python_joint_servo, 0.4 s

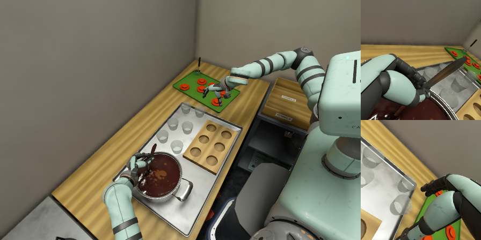R joints 86 78 -70 123 -143 84 -132, 518 -215 182, -1 0 -100, 100 0 -1, 81, tips 13 -10 103, 18 89 104, 3 90 105. L joints 34 54 -16 95 124 -63 46, 537 190 146, -24 -89 -39, -97 20 15, 0, tips 12 -35 103, 17 -43 104, 5 -45 104. Torso joints 199. Base. Camera 218 365 772, 43 -49 -76, -76 -65 -2
right.servo_j([1.497, 1.354, -1.218, 2.142, -2.504, 1.469, -2.312])
right.gripper.move(0.081)
right.move_thumb(0.013, -0.010, 0.103)
right.move_index(0.018, 0.089, 0.104)
right.move_middle(0.003, 0.090, 0.105)
left.servo_j([0.600, 0.939, -0.272, 1.652, 2.163, -1.099, 0.810])
left.gripper.move(0.000)
left.move_thumb(0.012, -0.035, 0.103)
left.move_index(0.017, -0.043, 0.104)
left.move_middle(0.005, -0.045, 0.104)
torso.move(0.199)
base.move(0.000, 0.000, 0.000)

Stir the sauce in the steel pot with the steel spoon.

right.servo_j([1.498, 1.357, -1.217, 2.147, -2.505, 1.471, -2.310])
left.servo_j([0.630, 0.904, -0.400, 1.846, 1.880, -0.920, 1.030])
left.move_thumb(0.012, -0.054, 0.094)
left.move_index(0.017, -0.027, 0.095)
left.move_middle(0.004, -0.037, 0.099)
